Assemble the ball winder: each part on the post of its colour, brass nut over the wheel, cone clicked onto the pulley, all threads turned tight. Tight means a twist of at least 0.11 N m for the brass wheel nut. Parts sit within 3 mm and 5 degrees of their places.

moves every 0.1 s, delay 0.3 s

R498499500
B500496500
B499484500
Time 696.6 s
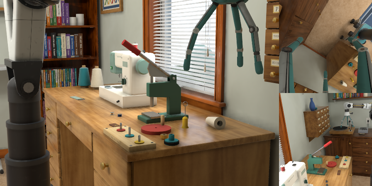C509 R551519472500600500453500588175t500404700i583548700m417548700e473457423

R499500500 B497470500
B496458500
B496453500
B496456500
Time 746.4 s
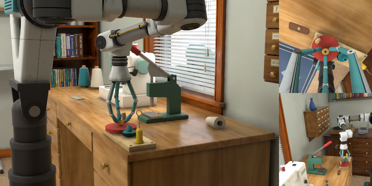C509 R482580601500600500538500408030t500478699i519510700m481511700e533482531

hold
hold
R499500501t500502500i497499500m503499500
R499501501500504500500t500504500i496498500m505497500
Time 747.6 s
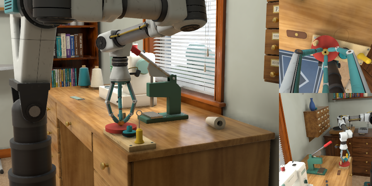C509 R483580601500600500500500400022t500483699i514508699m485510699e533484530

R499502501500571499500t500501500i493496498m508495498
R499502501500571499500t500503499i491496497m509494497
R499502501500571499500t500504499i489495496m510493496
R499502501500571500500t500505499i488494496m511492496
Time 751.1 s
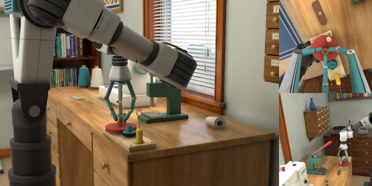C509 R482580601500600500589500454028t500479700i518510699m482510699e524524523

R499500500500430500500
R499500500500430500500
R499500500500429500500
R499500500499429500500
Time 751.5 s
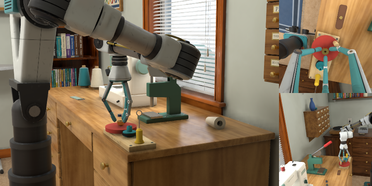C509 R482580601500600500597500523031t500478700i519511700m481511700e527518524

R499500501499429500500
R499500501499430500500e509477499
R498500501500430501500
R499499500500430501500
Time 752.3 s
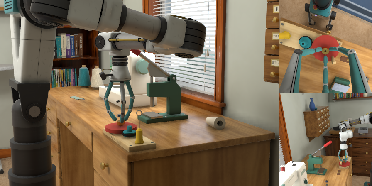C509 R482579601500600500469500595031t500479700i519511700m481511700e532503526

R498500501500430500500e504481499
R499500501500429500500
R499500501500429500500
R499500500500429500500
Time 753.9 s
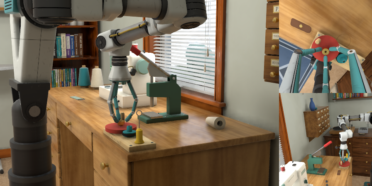C509 R482580601500600500547500412031t500479700i519511700m481511700e533482531

hold
Rt500505500i497498500m503498500
R499501500500504500500i495497500m505497500
R499501500500523500500t500503499i499499499m502499499
R499501500500545500500t500507497i493496497m508496497
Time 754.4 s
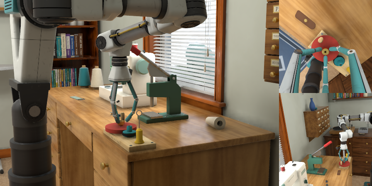C509 R482580601500600500558500419031t500479700i519511700m481511700e533481531

R499501500500562500500t500512496i487493495m514491495
R499501500500569499500t500507498i493496498m507494498
R499501500500571499500t500504499i495498499m506495498e502512494
R499502501500571500500t500504498i493497498m507494497
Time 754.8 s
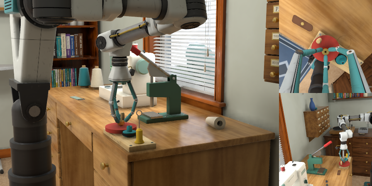C509 R482580601500600500539500408022t500483699i515509699m485510699e533482531

R499502501500571500500t500506498i491497497m508493497
R499502501500571500500t500507498i490496497m510492496
R499502501500571500500t500508498i488495496m511491496
R499502501500570500500t500509497i487494495m512490495
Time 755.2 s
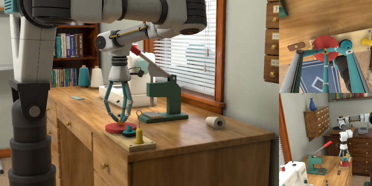C509 R482580601500600500459500409015t500488698i513506698m488509698e533487530

R499502501500570500500t500510497i485493495m513489495e502515491
R499502501500571499500
R499501501500571499500t500509497i486494495m512490495
R499502501500571499500t500508498i487495496m510490496
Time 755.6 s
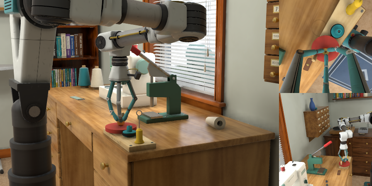C509 R482580601500600500405500468015t500488698i514505698m489510698e533492528

R499502501500571500500t500507498i488497497m508491496
R499501501500571500500t500506498i489498497m507492497
R499502501500571500500t500504499i491499498m505493498
R499502501500571499500t500503499i493499498m504494498e499518490
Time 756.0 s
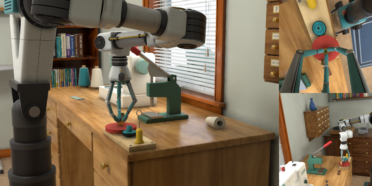C509 R482580601500600500413500549015t500488698i515505698m490510698e533497527

R499501501500571499500i493500498m503495498
R499501501501570499500t500502500i494501499m502495499
R499501500501570499500
R499502500501571499500t500504499i493500499m504496499
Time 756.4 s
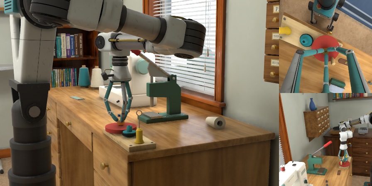C509 R482580601500600499477501597015t500487698i514504698m489509698e532504526

R499502500500571500500t500503499i495499499m503497499e495523491
R498502501500571500500t500502499i497500499m501498499
R498502501500571500500t500501500i498501500m500499500
R498502501500571499500t500499500i500502500m499500500
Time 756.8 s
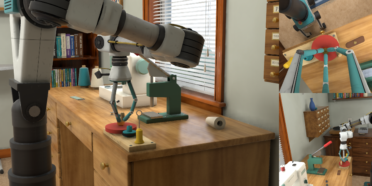C509 R483580601500600500557500582014t500487699i513506698m489507698e530511525

R498501501500571499500t500502500i498500500m502498500e491524492
R498502501500567499500m502498499
R498501501500547500500t500503499i496498499m504497499
R499502501500525500500t500502499i497499499m503498499
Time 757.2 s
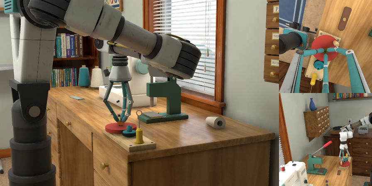C509 R482580601500600500599500513015t500487698i513506698m488508698e527519524

Rt500501500i499500500m501498500
Rt500500501i500501500m500499500
hold
Rt500499500
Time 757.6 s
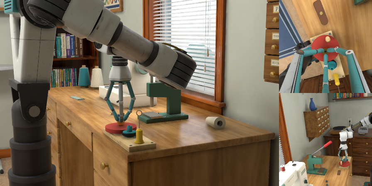C509 R482580601500600500589500454014t500487698i512506698m488508698e523525523

R499501500t500498500i502501500m499500500
Rt500494501i505502501m496502501
R498499501t500492501i506503501m494503501
R498499501500496499500t500492501m494503501
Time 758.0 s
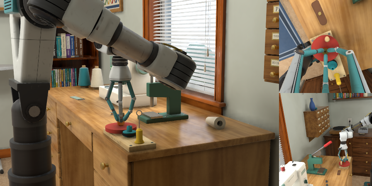C509 R482580601500600500588500452015t500487699i512507698m488508699e523525523

R497499501500476500500t500493501
R498499500500454500500t500498500
R499499500500437500500t500501500e515476496
R499499500500432500500t500501500
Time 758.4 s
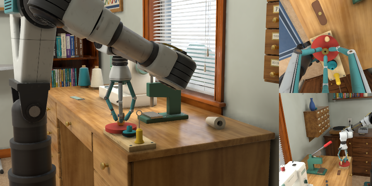C509 R483580601500600500589500454029t500479699i518510699m482510699e523525523

R499500500500430500500
R498500500500430501500
R499500501500429501500e511476497
R499500501499430500500
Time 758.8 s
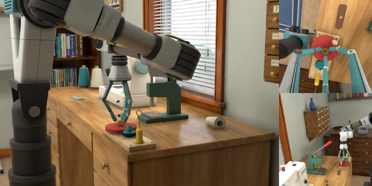C509 R482579601501600500597499522030t500478700i518510699m481511699e527519524

R499500501500430500500
R498500500499430500500
R498500500500429500500
R499500500500429500500
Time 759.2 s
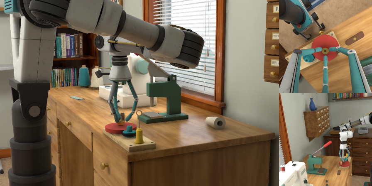C509 R483579601501600500549500587030t500478700i518510699m481511699e530511525

R499500500500429500500e507479498
R499500500499430500500
R499500501499430500500
R498500501499430500500
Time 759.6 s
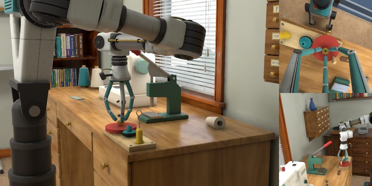C509 R482580601501600500469500595030t500478700i518510699m481511699e531504526

R499500501500429500500
R499500500500429500500
R499500500500429500500
R499500500499430500500
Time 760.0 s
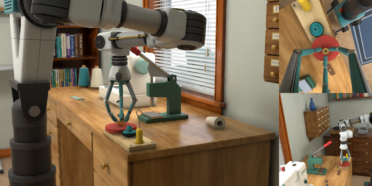C509 R482580601500600500409501541030t500478700i518510699m481511699e533497527

R499499501499430500500
R499500500499430500500e503483499
R499500500500429500500
R498500500500429501500
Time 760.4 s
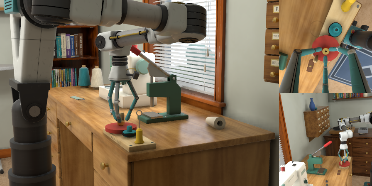C509 R482579601500600500408500460030t500478700i518510699m481511699e533492528

R498500501500429500500
R499500501500430500500
R499501501500430500500
R499502500499433500500
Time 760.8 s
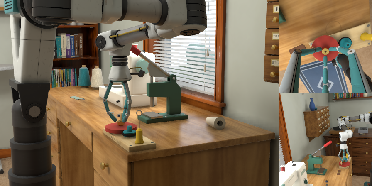C509 R482580601500600500468500405030t500478700i518510699m481511699e533487530

R499501500500452500500
hold
R498500500500492500500
hold
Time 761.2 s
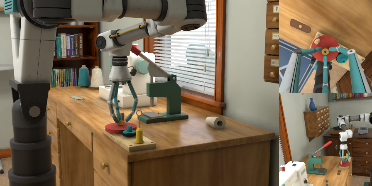C509 R483580601500600500538500407030t500478700i518510699m481511699e533483531

hold
R499502500t500503500i499499500m502499500
R499503500500504500500t500505500i497498500m504498500
R499503500500523500500t500505500m504498500e503503494
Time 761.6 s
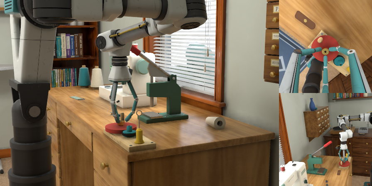C509 R482580601500600500557500418030t500478700i518510699m481511699e533482531

R499501501500545500500t500502499m503498499
R499500501500562500500t500506498i492496498m508494497
R499501500500569500500
R499500500500570499500t500507498m508493497
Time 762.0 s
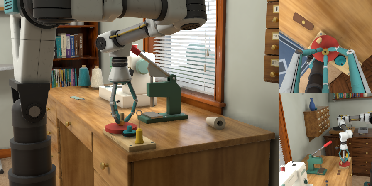C509 R482580601500600500546500411024t500482700i516509699m484510700e533483531

R499501500500570499500
R499502501500570499500t500505499i493497498m507495498
R499502501500571500500t500504499i493497498m508495498
R499502501500571500500t500505499i491496497m509494497e502515491
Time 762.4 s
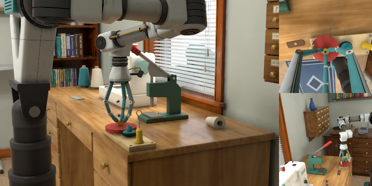C509 R482580601500600500469500405015t500487698i513507698m487508698e533486530

R499502501500571500500t500506498i490495496m511493496
R499502501500571499500t500507498i488494496m512492496
R499502501500571499500t500508497i487494495m513491495
R499502501500571499500t500507498i488494496m512492496
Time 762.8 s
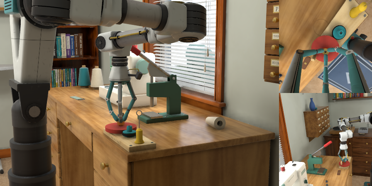C509 R482580601500600500409500459015t500487698i513507698m488509698e533492528

R499502501500570500500i489495496m511492496
R499502501500570500500t500506498m510492496
R499502501500570499500i490496497m509493497e500518490
R499502501500571499500t500505498i491497497m508493497
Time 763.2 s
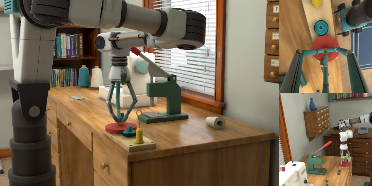C509 R482580601500600500408500540015t500487698i513506698m488509698e533497527

R499502501500571499500
R499502500500571499500m508494497
R499502500501571499500t500508498i488495496m511492496
R499502500500571499500t500510497i485494495m514491495e497521490
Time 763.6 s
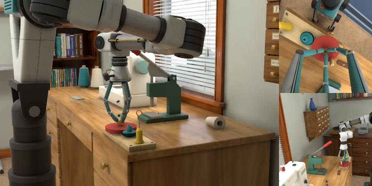C509 R482580601500600500458500591015t500487698i514506698m488508698e532503526

R499502500500570500500t500511496i484493494m515490494
R499502501500570500500t500510497i485494495m514491494
R499502501500570500500i486494495
R499502500500571499500e495520491
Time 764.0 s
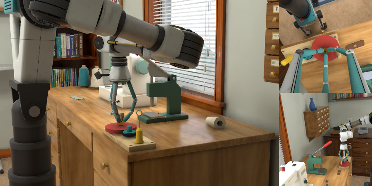C509 R482580601500600500548500588015t500487698i513505698m488508698e530511525

R499502500500571499500t500509497m513492495e499508493
R499502501500571499500i487495495e500507493
R499502501500567499500m512492495
R499502501500547499500
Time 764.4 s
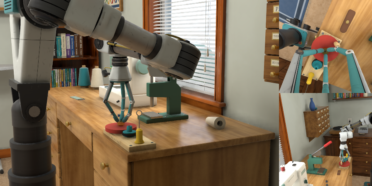C509 R482580601500600500597500524015t500486698i513505698m488508698e527518524

R499501501500525500500t500510497i487494495m514492494
Ri486493495m515491494
Rt500511497i485493495m516491494
hold
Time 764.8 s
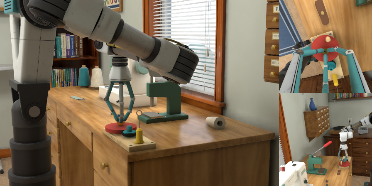C509 R482580601500600499590500456015t500487698i513506698m487508698e525521524

Rm515491494
Rt500506498i491495496m511494496
R498500500t500498500i500500499m502499499
R498499500t500492501i506504501m495503501
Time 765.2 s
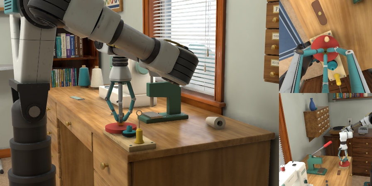C509 R482580601500600499588500452015t500487698i512506698m487507699e525522523

R498498500500496499500t500491502i507505502m494504501
R498497501500479499500t500491502
R498498501500458500500t500498500
R499499501500443500500e512478496
R499500500500437501500
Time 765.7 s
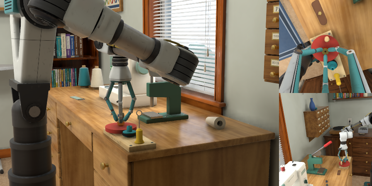C509 R482580601500600499588500453026t500480699i517509699m483509699e525522523

R499500500500435500500t500501500
R499500500500435500500
R499500500500435500500
R499500501500435500500e510478498
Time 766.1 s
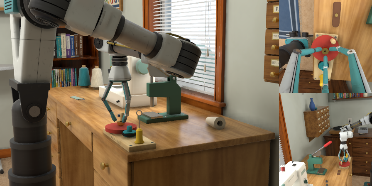C509 R483580601501600500600500507031t500478699i519511700m481511699e528516524

R498500500499435501500
R498500501499435500500
R499499501499435500500
R499500500500435500500
